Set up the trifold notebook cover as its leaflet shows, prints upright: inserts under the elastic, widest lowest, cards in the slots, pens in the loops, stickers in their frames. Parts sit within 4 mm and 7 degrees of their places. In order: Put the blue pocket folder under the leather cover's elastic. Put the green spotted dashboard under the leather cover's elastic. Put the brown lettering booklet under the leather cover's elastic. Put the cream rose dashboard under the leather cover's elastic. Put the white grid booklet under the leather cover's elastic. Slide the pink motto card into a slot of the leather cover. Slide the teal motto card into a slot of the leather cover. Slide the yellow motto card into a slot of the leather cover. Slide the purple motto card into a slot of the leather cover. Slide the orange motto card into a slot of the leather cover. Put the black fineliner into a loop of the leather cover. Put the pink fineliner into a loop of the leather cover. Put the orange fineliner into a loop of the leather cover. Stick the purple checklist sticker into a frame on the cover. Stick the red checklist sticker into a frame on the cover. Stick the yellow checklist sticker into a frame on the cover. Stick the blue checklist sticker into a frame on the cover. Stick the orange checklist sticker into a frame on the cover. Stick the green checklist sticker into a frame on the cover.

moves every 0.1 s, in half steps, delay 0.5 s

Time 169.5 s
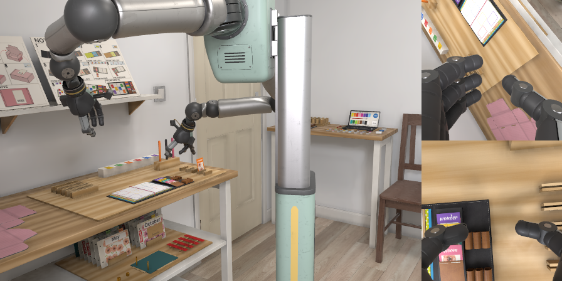C511 R462597689454582535562500579048t500466629i523599632m500532631r477600632e578534661 L407544558507580560504560420022t500521645i523481646m500481646r477481647e443476453

R547500525516502519500
R528500516509502511500
R518500510505500507500
hold
R504500501
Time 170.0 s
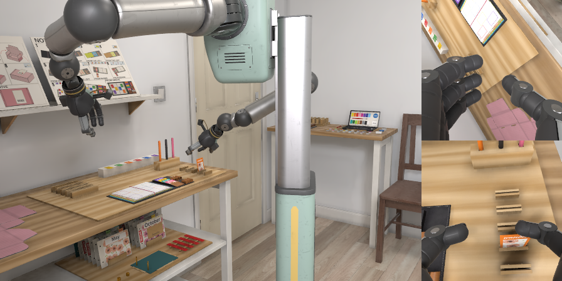C511 R482597700436559549561500579048t500466629i523599632m500532631r477600632e597519657 L407544558507580560504560420022t500521645i523481646m500481646r477481647e443476453

hold
hold
R497520503
R492538506502502501500e477526499
R492540506
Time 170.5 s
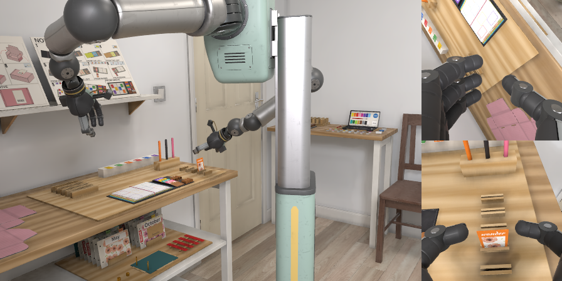C511 R486597702433553552561500579048t500466629i523599632m500532631r477600632e599518655 L407544558507580560504560420022t500521645i523481646m500481646r477481647e443476453

R495534503
R500528500
R504518498
R504510498
hold
hold
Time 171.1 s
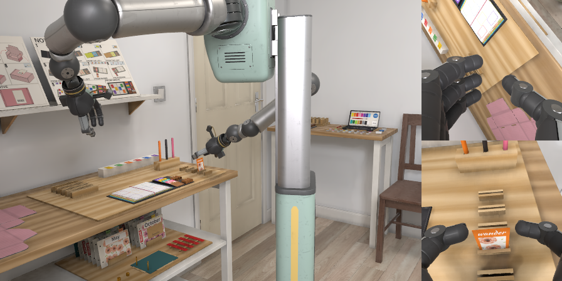C511 R485605704433552553562500578048t500466629i523599632m500532631r477600631e594523654 L407544558507580560504560420022t500521645i523481646m500481646r477481647e443476453

Rt500501500m500498500r500503498
Rt500504500m500495500
hold
Rm500495500
Rt500504500
Rt500503499m500498499
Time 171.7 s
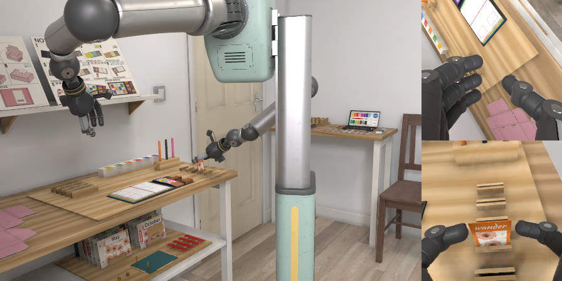C511 R485608704433552553562500578048t500466629i523599632m500532631r477600631e593525653 L407544558506580560504560420022t500521645i523481646m500481646r477481647e443476453

Rt500504498i500501499m500496498r500496504
Rt500502499i500499501m500497499r500494505
Rt500502499i500498501r500494505
Ri500499501
Rr500496503
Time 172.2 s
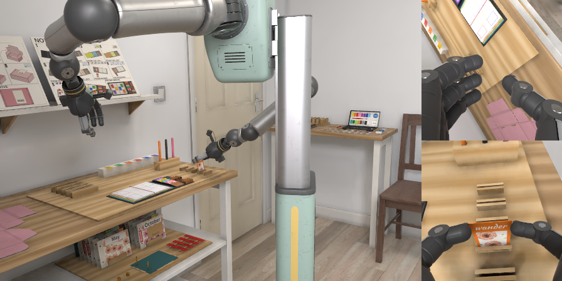C511 R485608704433552553562500578038t500470629i523599632m500526631r477602629e593525653 L407544558507580560504560420022t500521645i523481646m500481646r477481647e443476453

Ri500497502r500496503
Ri500499501
hold
Ri500499501r500498501e501510472
Ri500499500e501522440
R503498500501500498500e496526428
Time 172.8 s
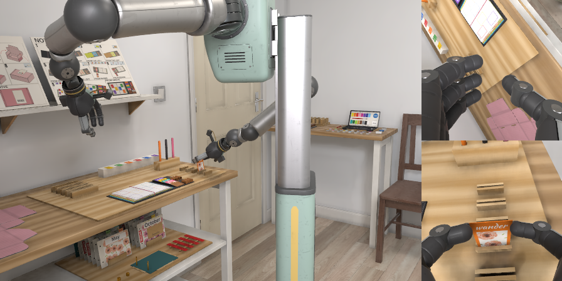C511 R485608704433552553562500578038t500471629i523597634m500526630r477595635e593525653 L407544558507580560504560420022t500521645i523481646m500481646r477481647e443476453

Re489526427
Re483526425
Re478526428
Re472526431
Re467524434
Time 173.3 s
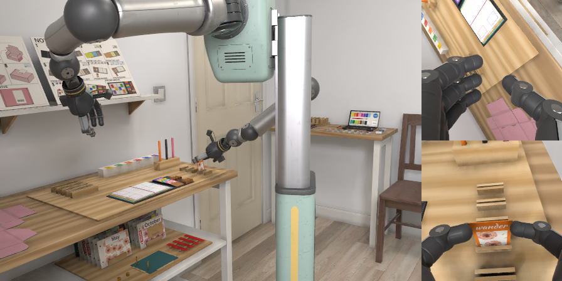C511 R485608704433552553562500578038t500471629i523594636m500526630r477592638e593528643 L407544558507580560504560420022t500521645i523481646m500481646r477481647e443476453

R502500501e463524436
Re457524439
R503500500e464518450
R504498498502500504500e479508469
R504492498503500505500e496500486
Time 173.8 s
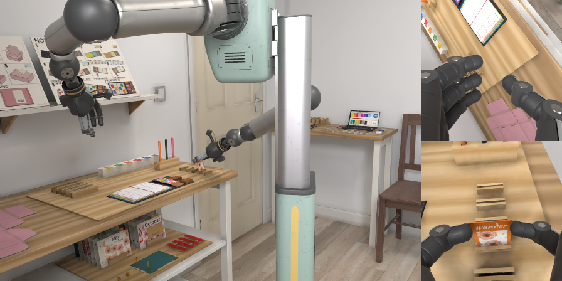C511 R485608703434553553562499578038t500471629i523591639m500526630r477592637e587535623 L407544558507580560504560420022t500521645i523481646m500481646r477481647e443476453

R502480501
R497468500497500497500
R488462495492500491500
R479462490487500484500
R472466486483500480500
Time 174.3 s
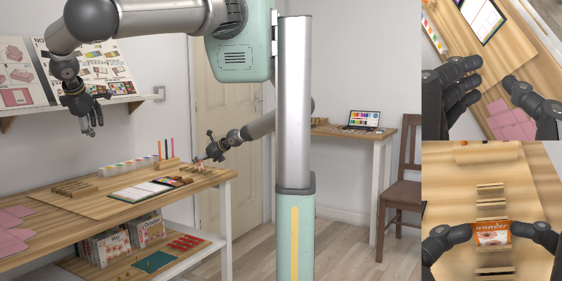C511 R485607703433551554562500578038t500471629i523591639m500526630r477592637e580539612 L407544558507580560504560420022t500521645i523481646m500481646r477481647e443476453

R466474484480500477500
R462480483480500475500
R458488482478500473500
R456494480477500472500
R455500479477500472500e412544532
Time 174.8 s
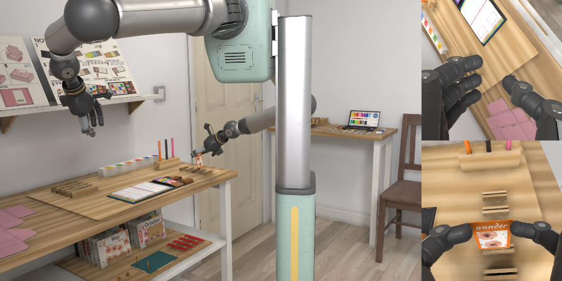C511 R481599702437560550562500578038t500471629i523591639m500526630r477592637e580539614 L407544558506580560504560420022t500521645i523481646m500481646r477481647e443476453

R455508479477500472500t500503500i500505496m500496499r500499501e388544517
R451512474475500471500t500503499r500498501e372540508
R451518474477500469500i500504497m500495498r500497502
R450526472475500471500t500504499i500503498m500494498r500496503
R451528471477500472500i500502499r500495503
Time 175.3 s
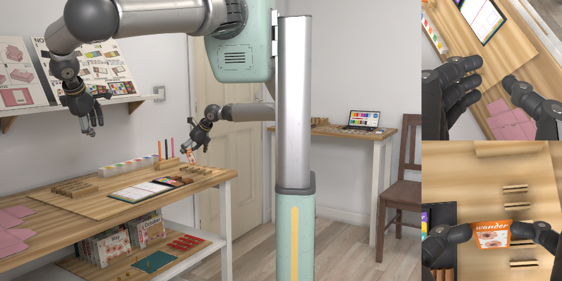C511 R470596696455582536562500578038t500471629i523591639m500526630r477592637e567547624 L407544558507580560504560420022t500521645i523481646m500481646r477481647e443476453

R449530467477500472500
R448534468477500472500t500503499m500495499r500498501
R447536470477500472500i500501499m500496499r500501499
R448534471478500470500m500495499
R453530472478500473500t500504499m500494498
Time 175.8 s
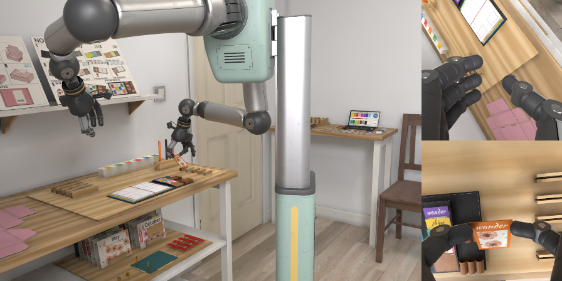C511 R457601689479596516563500578038t500471629i523592638m500527630r477589640e535554626 L406544558507580560504560420022t500521645i523481646m500481646r477481647e443476453

R464524477483500480500i500497502r500499501
R476516485489500488500i500496503r500498501
R488508492494500492500t500503499m500495498
R494504495i500499500m500496499r500501499
R498502496498500499500i500503498r500504498
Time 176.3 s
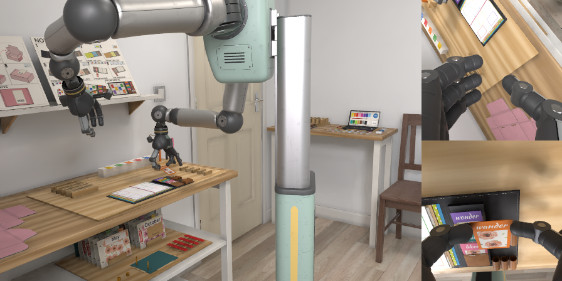C511 R443611680507600495563499578038t500471629i523593637m500527631r477586641e511551636 L407544558506580560504560420022t500521645i523481646m500481646r477481647e443476453

Ri500503498m500496498r500505498
Ri500501499r500504498
R502500501i500502498
R496500505
R485500514503500503500i500499500r500501499
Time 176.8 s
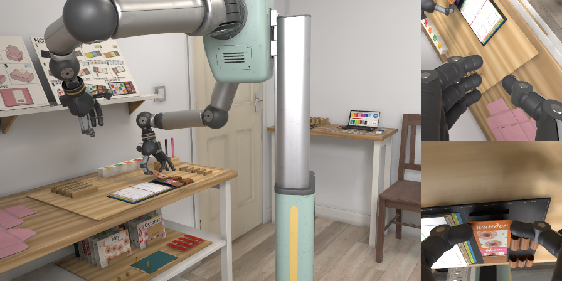C511 R438614676517598487563499578038t500471630i523589640m500527631r477585641e504549639 L407544558506580560504560420022t500521645i523481646m500481646r477481647e444476453

R476498522505498504500
R473498525503498505500
R472498523503500505500
R472500523505500504500
R476500519505500504500
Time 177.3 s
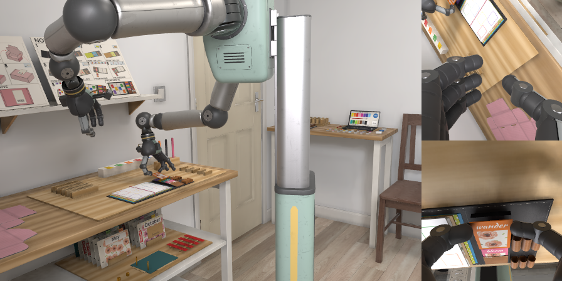C511 R437615677516598487563499578038t500471630i523593636m500527631r477590639e503548641 L407544558507580560504560420022t500521645i523481646m500481646r477481647e444476453

R489504509
R500508503
R503506500
R504504498
R506502500
